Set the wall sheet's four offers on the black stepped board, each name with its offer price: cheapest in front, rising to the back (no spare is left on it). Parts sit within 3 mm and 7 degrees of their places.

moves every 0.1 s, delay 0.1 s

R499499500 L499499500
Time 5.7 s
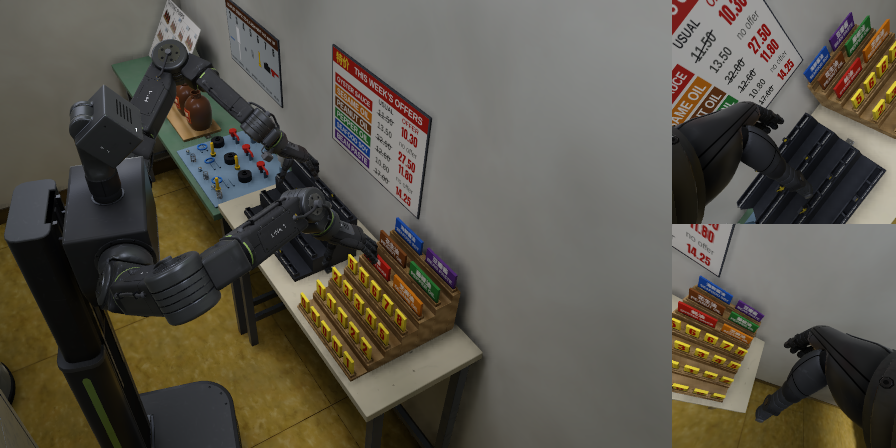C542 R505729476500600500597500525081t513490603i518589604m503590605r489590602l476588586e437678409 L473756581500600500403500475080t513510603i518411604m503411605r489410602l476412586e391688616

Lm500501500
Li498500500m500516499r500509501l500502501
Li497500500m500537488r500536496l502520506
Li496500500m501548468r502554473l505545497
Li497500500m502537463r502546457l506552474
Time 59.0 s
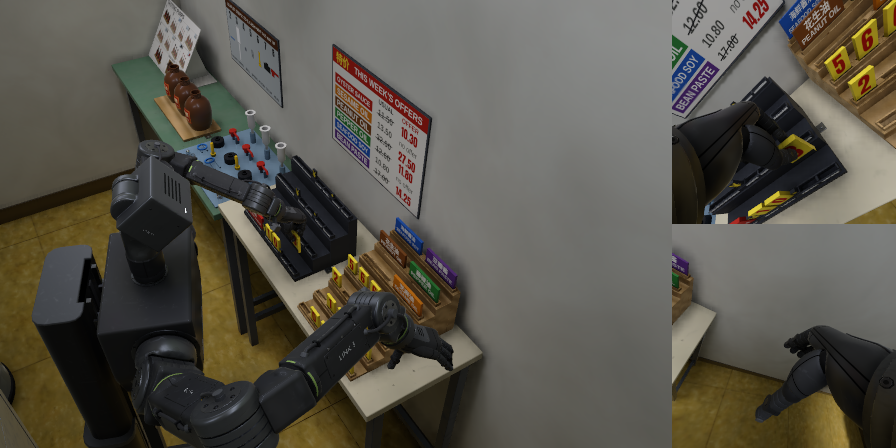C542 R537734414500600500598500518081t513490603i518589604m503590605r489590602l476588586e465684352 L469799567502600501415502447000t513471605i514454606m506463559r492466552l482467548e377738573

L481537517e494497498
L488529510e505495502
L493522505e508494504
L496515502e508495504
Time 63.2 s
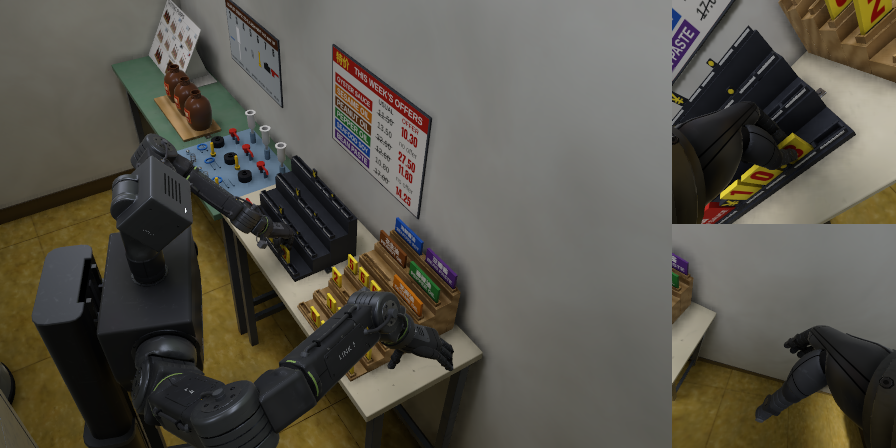C542 R537734414500600500598500518081t513490603i518589604m503590605r489590602l476588586e465684352 L462821574505600503414506450000t513471605i513453607m506463558r492466552l482466547e379734574

Lt500503500i499497500
Lt500505500i499493499m500500501r500500501l500500501
Lt500505500i499492499m500500502r500500502
Lt500503500i500494499
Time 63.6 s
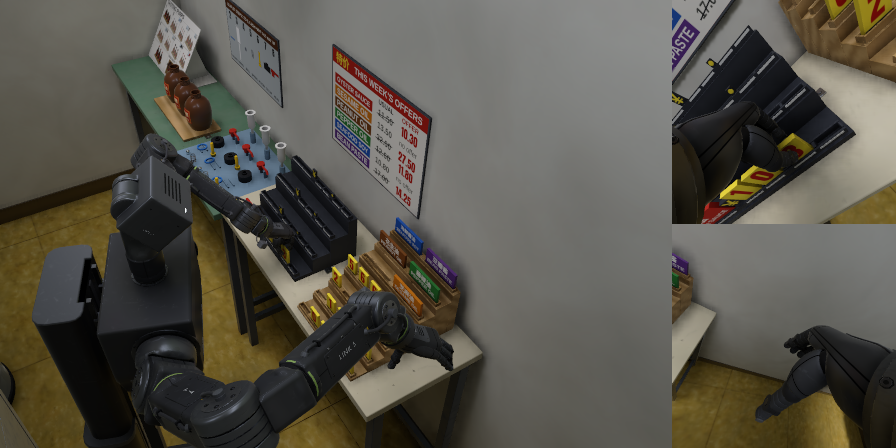C542 R537734414500600500598500518081t513490603i518589604m503590605r489590602l476588586e465684352 L462821574505600503414506450005t513474605i513450606m506463558r492466552l482466547e379734574

Li500497500m500500502r500500502l500500501
L500498499m499500502l500500501
L500492499
L500486498m500500502
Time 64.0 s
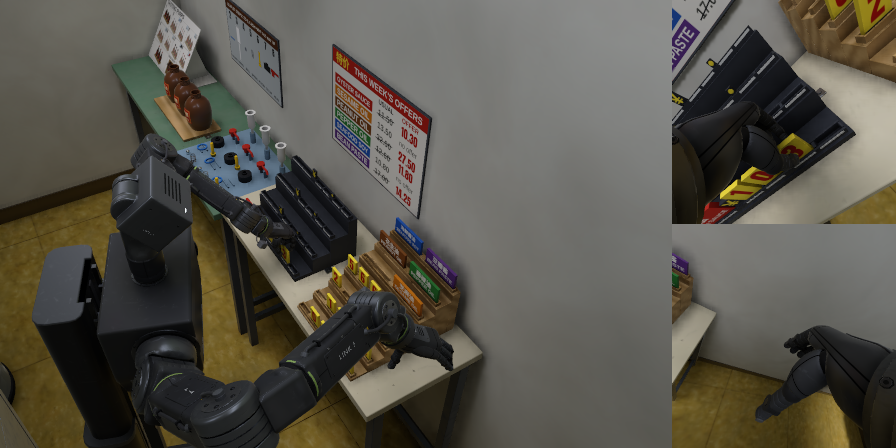C542 R537734414500600500598500518081t513490603i518589604m503590605r489590602l476588586e465684352 L462821574505600503414506450011t513477605i513444605m506464561r492466555l482466548e379734574

L501479493500500501500m500500501l500501501
L505475485r500500501
L511477470499500501500
L517482457499500501500
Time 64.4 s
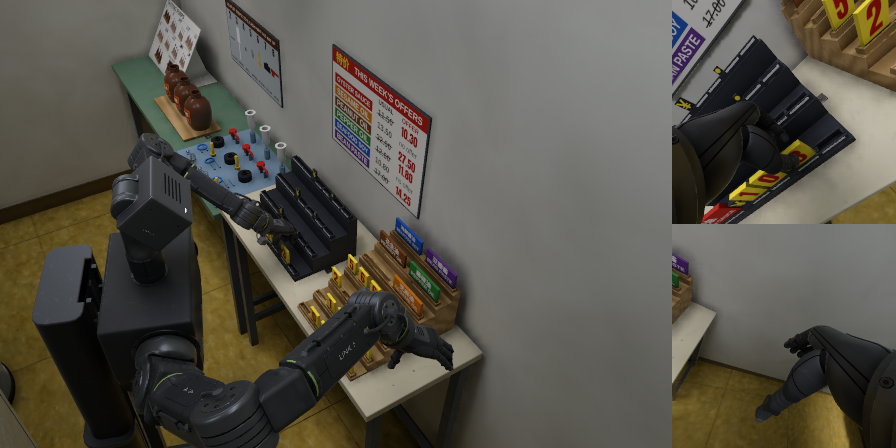C542 R537734415500600500598500518081t513490603i518589604m503590605r489590602l476588586e465684352 L462815573504600503414505450011t513477605i513444606m505464562r492466555l482467549e377732573

L521489445499500501500
L524493438
L525495434499500501500
L525496433
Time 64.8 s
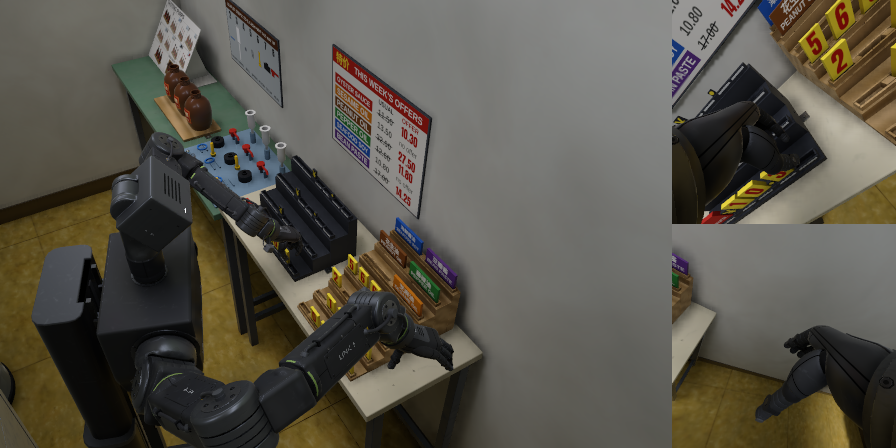C542 R537734414500600500598500518081t513490603i518589604m503590605r489590602l476588586e465684352 L468811558503600502414504449011t513477605i513444606m505464562r492466556l482467550e386734576

L525497433499500501500
L525497432499500502500e586509497
L524499434e588509489
L523500438e590500481
